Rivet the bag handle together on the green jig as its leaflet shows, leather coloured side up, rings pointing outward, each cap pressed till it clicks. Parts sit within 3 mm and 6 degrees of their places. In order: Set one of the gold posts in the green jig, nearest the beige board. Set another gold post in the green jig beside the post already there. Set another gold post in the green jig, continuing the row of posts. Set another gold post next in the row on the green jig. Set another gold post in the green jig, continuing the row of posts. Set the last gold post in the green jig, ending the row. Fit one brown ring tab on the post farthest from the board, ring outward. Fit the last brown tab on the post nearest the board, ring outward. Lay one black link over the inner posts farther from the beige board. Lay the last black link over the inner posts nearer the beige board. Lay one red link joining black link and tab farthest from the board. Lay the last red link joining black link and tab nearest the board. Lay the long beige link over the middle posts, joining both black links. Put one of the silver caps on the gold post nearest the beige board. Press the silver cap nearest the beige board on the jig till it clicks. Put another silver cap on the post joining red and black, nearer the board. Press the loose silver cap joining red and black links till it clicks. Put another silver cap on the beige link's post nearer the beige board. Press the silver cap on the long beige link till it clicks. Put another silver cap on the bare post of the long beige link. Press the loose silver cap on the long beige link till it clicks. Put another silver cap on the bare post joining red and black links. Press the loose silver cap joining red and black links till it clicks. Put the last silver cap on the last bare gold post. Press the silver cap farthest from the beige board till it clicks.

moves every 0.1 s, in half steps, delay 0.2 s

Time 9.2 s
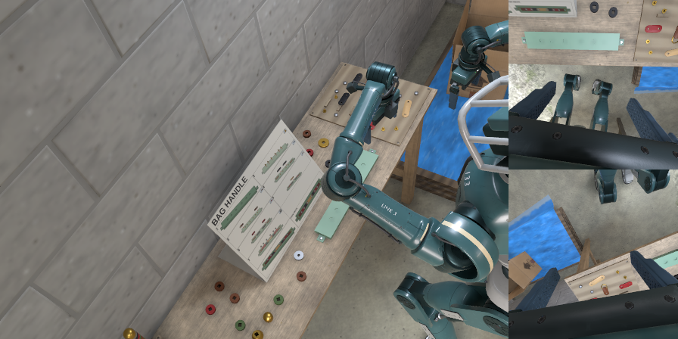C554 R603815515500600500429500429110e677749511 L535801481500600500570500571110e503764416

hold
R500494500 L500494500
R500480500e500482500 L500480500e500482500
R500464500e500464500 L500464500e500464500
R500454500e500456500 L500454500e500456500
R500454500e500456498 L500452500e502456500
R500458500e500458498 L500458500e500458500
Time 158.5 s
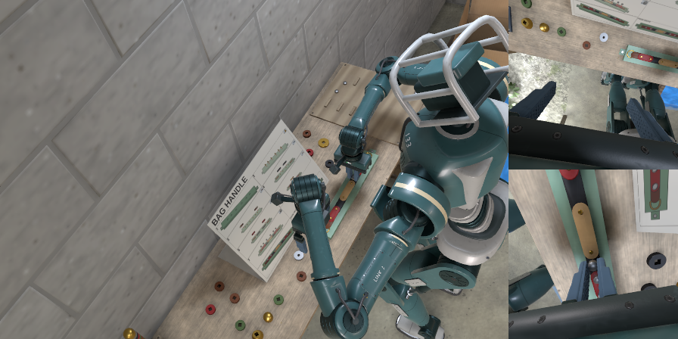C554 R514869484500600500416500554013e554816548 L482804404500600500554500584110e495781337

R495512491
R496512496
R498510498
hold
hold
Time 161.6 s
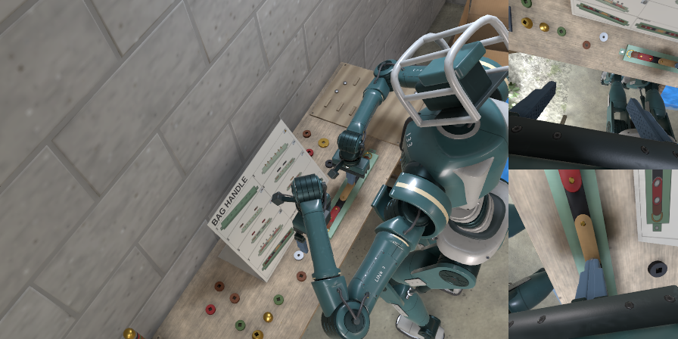C554 R513870481499600500416499554000e552816546 L483804404500600500554500584110e496781337

R500516500
R502500502500500498525
R502488502
R505478507
R516476522
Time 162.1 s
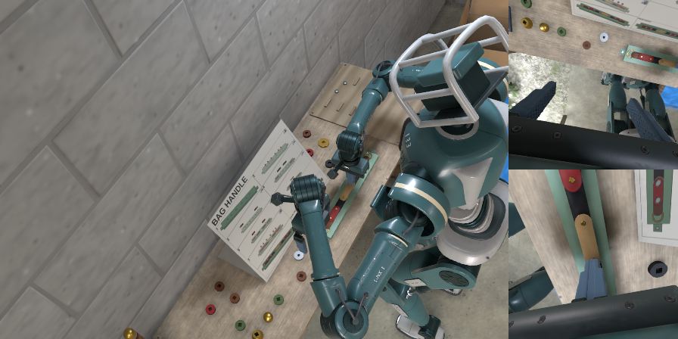C554 R513869482500600500416500554006e552816546 L482805404500600500554500584110e495781337

R530482541
R545490559
R555496574
R560500580
R562502582
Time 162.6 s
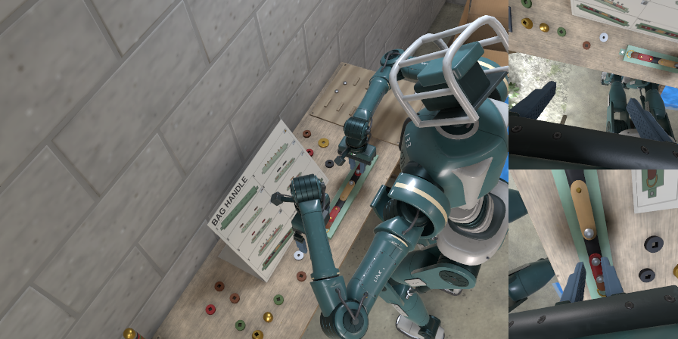C554 R521865492500600500416500554025e559813554 L482804404500600500554500584110e495781337

R562502582
R562502582
R562500582
R562500582
R560500580500502500500
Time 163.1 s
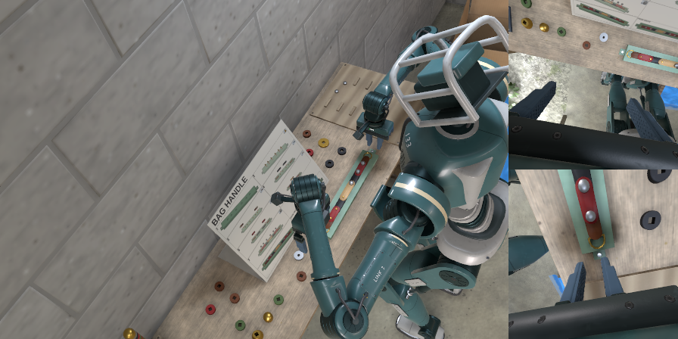C554 R538865515500600500416500554025e586808569 L482804404500600500554500584110e495781337

R560500582
R560502582
R562502582
R562500582
R560500582502500500500
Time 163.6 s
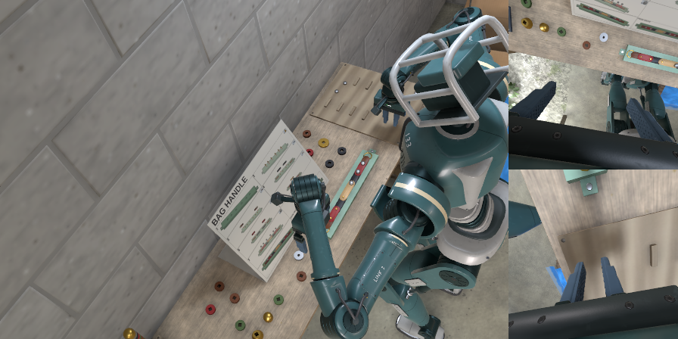C554 R557865539500600500416500554025e624794571 L482804404500600500554500584110e495781337

R560500582
R560500582
R560500582
R558502580
R551506569500500500500
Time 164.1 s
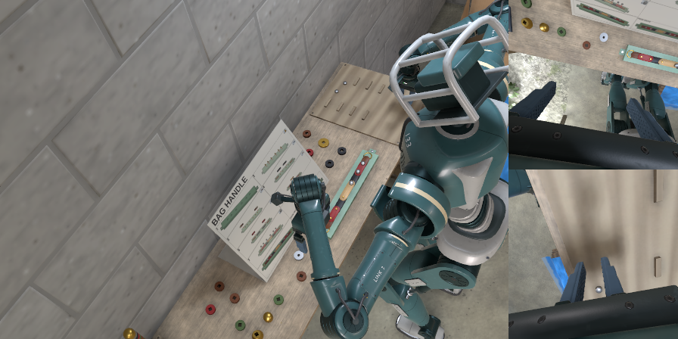C554 R574865562500600500416500554025e644783562 L482804404500600500554500584110e495781337

R541510556
R525516533
R511520513
R502514504
hold
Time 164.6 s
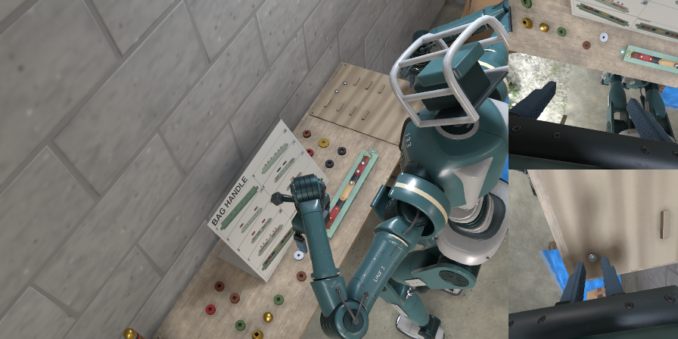C554 R584868574500600500416500554025e649779559 L482804404500600500554500584110e495781337

hold
hold
R500510498
R500520498
R500526500
R500528500
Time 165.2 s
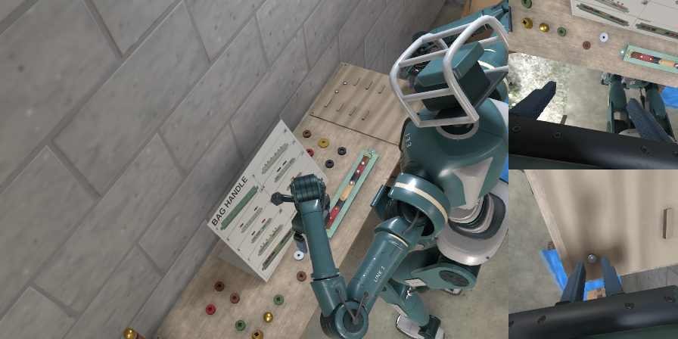C554 R584870574500600500416500554025e648780559 L482804404500600500554500584110e495781337

R500524500
R500514500
R500506500
hold
R500502500500500502475
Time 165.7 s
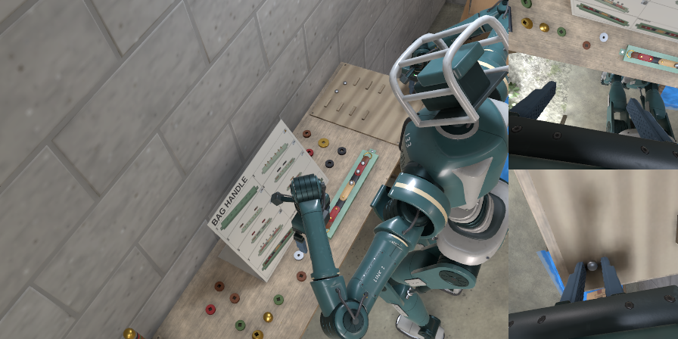C554 R584875574500600500416500554025e646781561 L482804404500600500554500584110e495781337

hold
hold
hold
R500502500
hold
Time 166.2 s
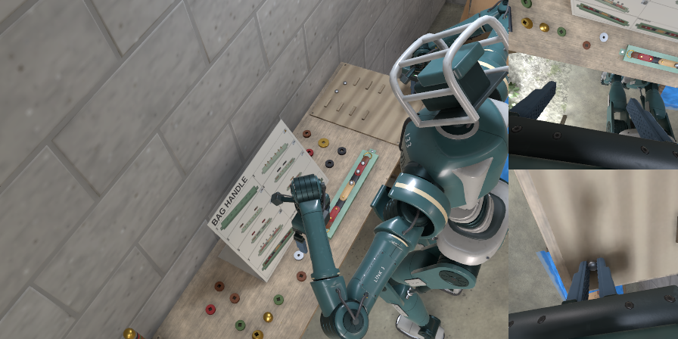C554 R584875574500600500416500554013e647781561 L482804404500600500554500584110e495781337

hold
R500490500
R500476498
R497458494
R489448487
R475460465
R461482444
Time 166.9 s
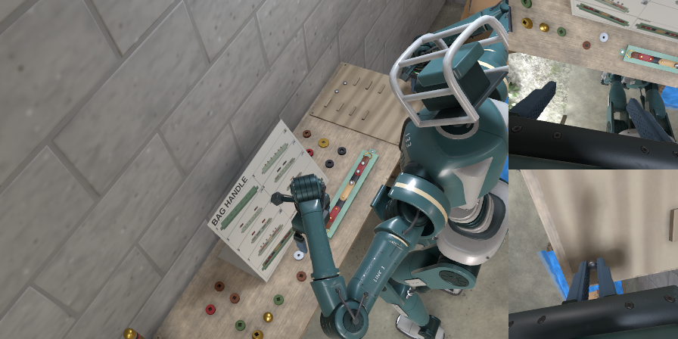C554 R583869573499600500416499554013e649779559 L482804404500600500554500584110e495781337

R447494428
R440500418
R436500413
R436500413e424546535
R436500413498500498500e408542535
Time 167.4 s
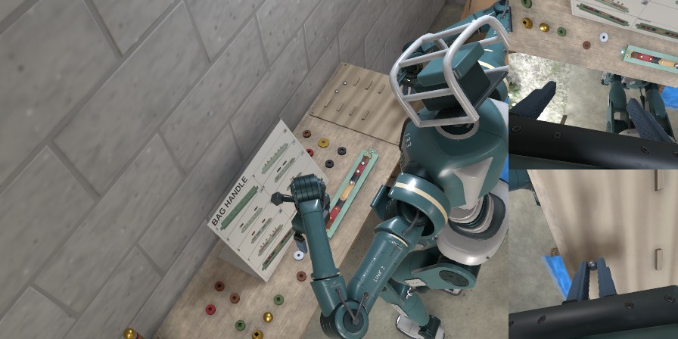C554 R572865558499600500416499554013e642784563 L482804404500600500554500584110e495781337

R436500415e399542530
R438500414e396550520
R438500414e391554509
R436500413e383548501
R436500415e378542490
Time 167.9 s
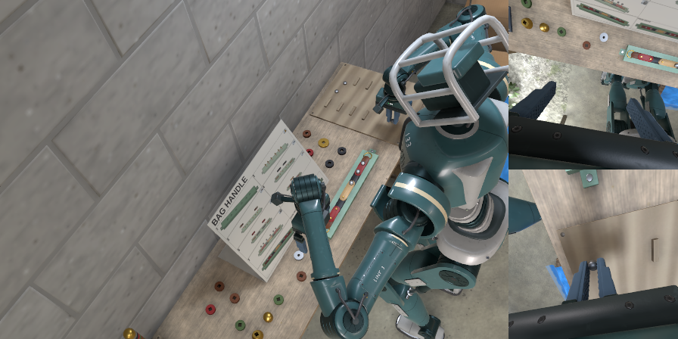C554 R552865532500600500416500554013e611800572 L482804404500600500554500584110e495781337

R436500413
R436500413
R434500413
R434500413
R436500413
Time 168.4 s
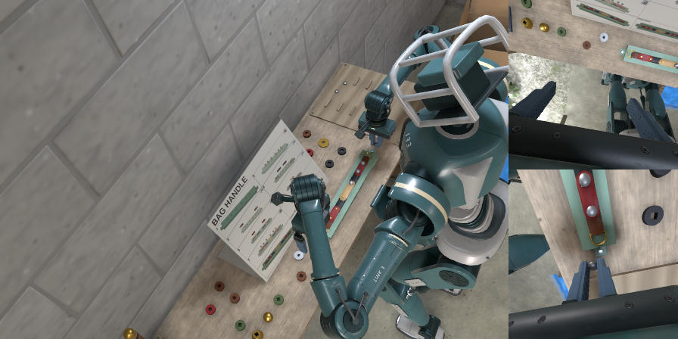C554 R536865511500600500416500555013e585809568 L482804404500600500554500584110e495781337

R436500413
R436500413
R436500413
R442502420
R452506433
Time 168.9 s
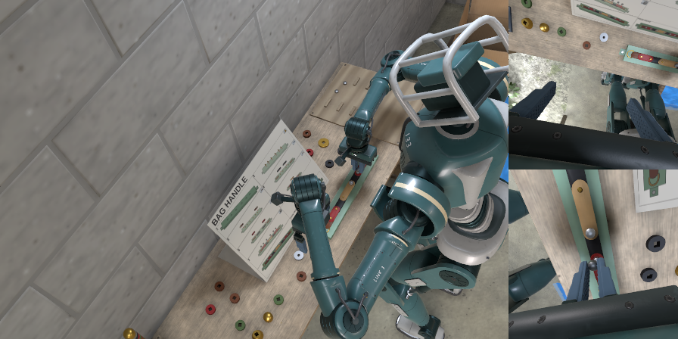C554 R516865485500600500416500555013e552815547 L482804404500600500554500584110e495781337

R468514457
R486520481
R494514495
hold
hold
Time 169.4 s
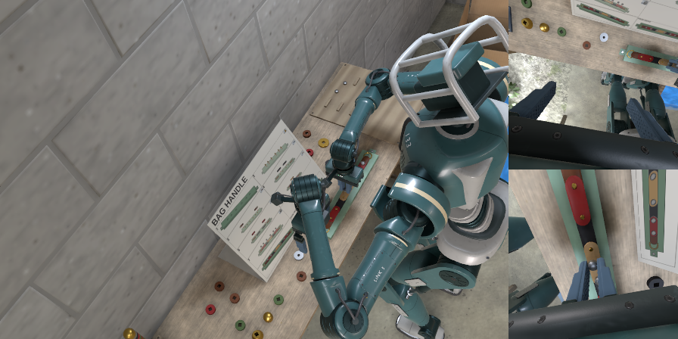C554 R507868472500600500416500555013e545816537 L482804404500600500554500584110e495781337

hold
R497500494
R493502487
R491508485
R491512487
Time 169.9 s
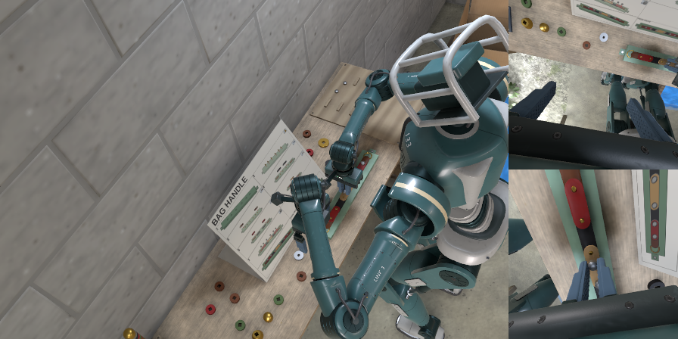C554 R506868471500600500416500554013e544816536 L482804404500600500554500584110e495781337

R495512491
R498508498
R500508500
R500506500
R500504500
